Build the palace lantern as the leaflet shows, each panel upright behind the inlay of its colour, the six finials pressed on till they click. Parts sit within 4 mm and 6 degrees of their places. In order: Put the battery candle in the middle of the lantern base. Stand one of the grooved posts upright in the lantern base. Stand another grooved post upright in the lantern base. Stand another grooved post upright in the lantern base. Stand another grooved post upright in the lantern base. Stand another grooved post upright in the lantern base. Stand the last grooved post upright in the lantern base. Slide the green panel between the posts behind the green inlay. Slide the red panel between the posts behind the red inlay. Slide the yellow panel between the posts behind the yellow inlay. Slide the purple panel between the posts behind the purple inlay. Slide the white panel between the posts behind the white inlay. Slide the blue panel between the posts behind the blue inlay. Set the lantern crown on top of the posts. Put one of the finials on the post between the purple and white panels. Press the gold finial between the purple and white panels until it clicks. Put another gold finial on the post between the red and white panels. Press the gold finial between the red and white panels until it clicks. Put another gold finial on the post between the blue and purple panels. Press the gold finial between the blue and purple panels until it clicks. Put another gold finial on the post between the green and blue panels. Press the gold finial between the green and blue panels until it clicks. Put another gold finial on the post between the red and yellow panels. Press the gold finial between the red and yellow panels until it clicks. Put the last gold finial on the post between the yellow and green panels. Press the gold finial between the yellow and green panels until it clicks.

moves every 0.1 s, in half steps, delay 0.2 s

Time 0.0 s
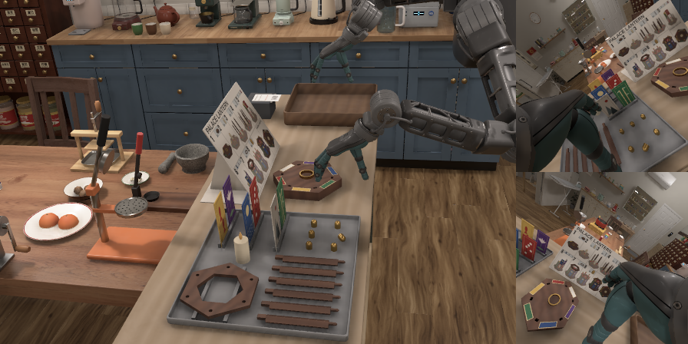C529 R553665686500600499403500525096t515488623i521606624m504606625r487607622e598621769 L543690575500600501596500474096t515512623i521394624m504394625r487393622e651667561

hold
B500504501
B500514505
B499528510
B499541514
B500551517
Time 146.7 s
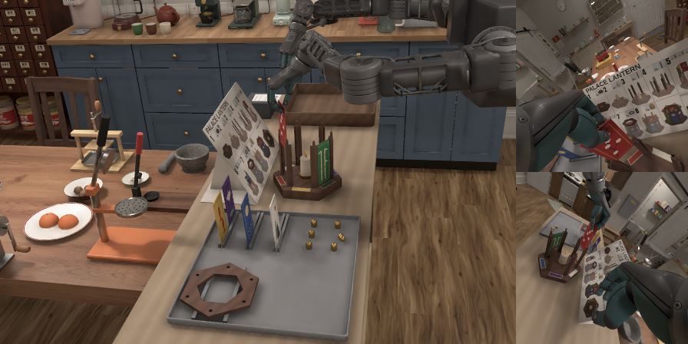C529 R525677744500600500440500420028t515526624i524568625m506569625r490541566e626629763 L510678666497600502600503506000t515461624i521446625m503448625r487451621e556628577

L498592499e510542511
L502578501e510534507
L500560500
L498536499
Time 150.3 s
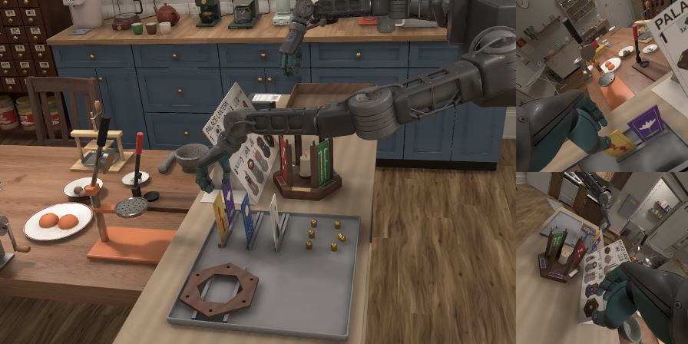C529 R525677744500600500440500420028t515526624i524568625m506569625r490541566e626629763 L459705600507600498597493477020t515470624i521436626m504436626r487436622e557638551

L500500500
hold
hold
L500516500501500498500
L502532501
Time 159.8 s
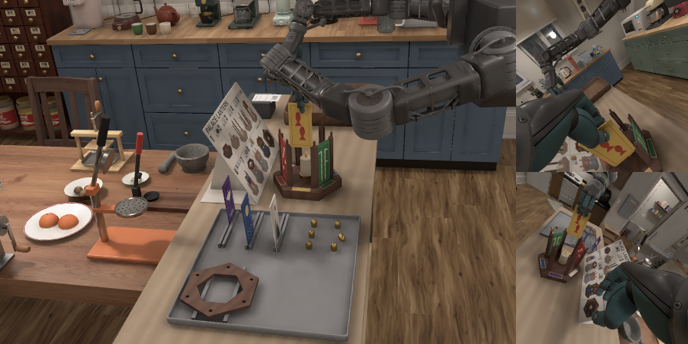C529 R525677744500600500440500420028t515526624i524568625m506569625r490541566e626629763 L526673650508599507457510410000t515461624i520448626m504449625r487450622e557638553

L500590500
L498594499
L500592500
L502578501e511528510
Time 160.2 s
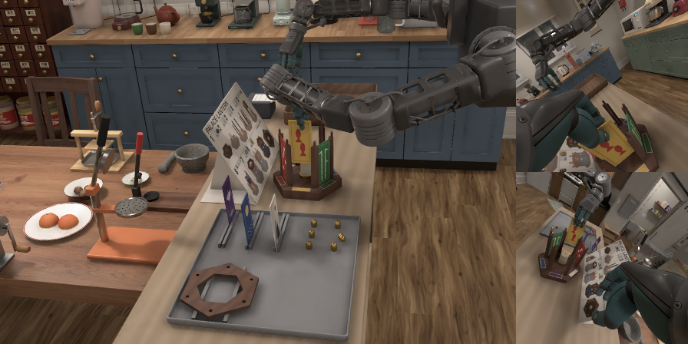C529 R525677744500600500440500420028t515526624i524568625m506569625r490541566e626629763 L526687651510599506457510410000t515461624i520448626m504449625r487450622e558645555

L500560500e507516510
L498536499
L500520500t500489496i500508497
Lt500496499i500503499m500501500r500501500
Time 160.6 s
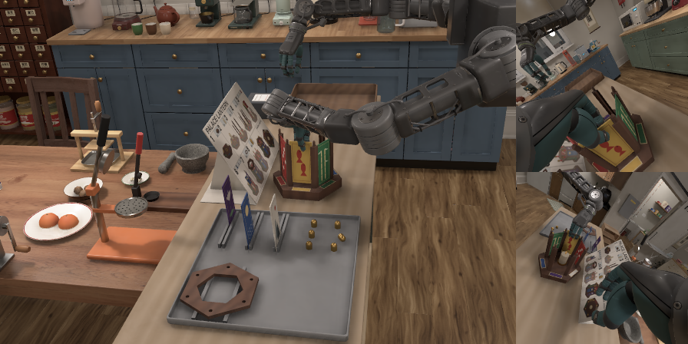C529 R526677744500600500440500420028t515526624i524568625m506569625r490541566e626629763 L526705651510599506457510410000t515461624i520448626m504449625r487451622e561651557

L500500500t500501500i500499500m500499500r500499500
Lt500503500i499497500m500496500r500496500
Lt500505500i499495500m500494500r499493501
Lt500509500i500487500m500490500r500486501
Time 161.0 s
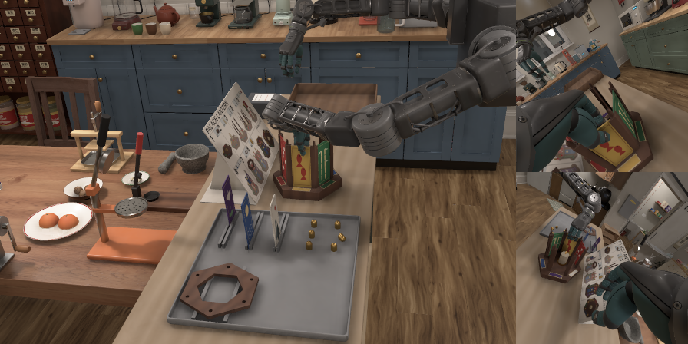C529 R525677744500600500440500420028t515526624i524568625m506569625r490541566e626629763 L526709651510599506457510410000t515462625i521447626m504448626r487450622e561652558

Lt500505500i501491499r500490500
Li501496499r501494499
hold
hold
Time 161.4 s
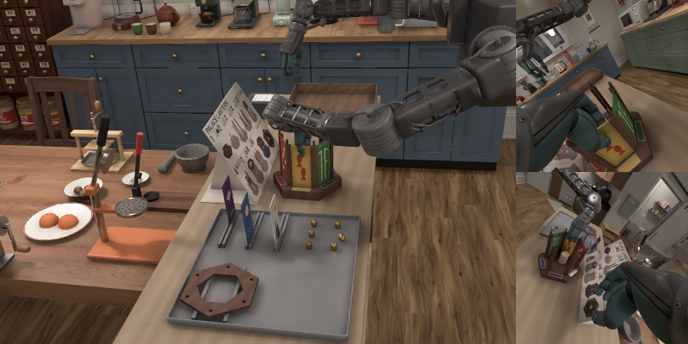C529 R525677744500600500440500420028t515526624i524568625m506569625r490541566e626629763 L526709651510599506457510410017t515470624i520437626m504439625r487438623e561652558

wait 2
L498460499t500501500i500499500m500498500r500498500
L496422498499496502500
L485408489496484503500
L473416477493472501500e490458460
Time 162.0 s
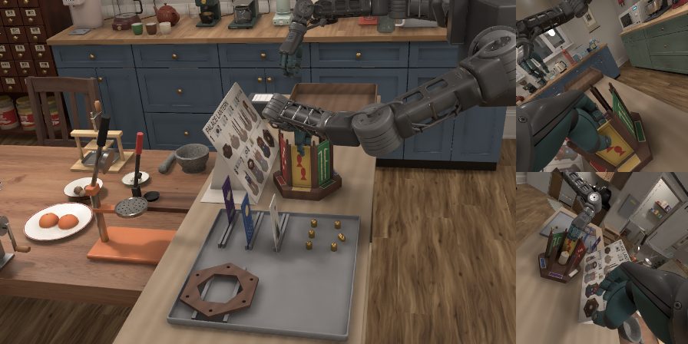C529 R526677744500600500440500420028t515526624i524568625m506569625r490541566e626629763 L526706651510599506457510410018t515470624i521437625m504437625r488436622e561651557

L453430458492456503500e493456448
L434448443492444503500e499458440
L424468431491438500500
L417486426493438497500
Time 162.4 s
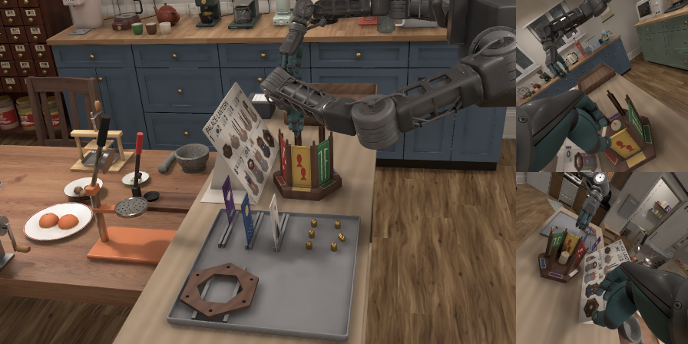C529 R525677744500600500440500420028t515526624i524568625m506569625r490541566e626629763 L519688646506600503476505403020t515471624i521436625m504435625r488435622e559642548

L412500428495436497500
L407512430495432497500
L403526437495428497500
L403536448496426498500e494490508
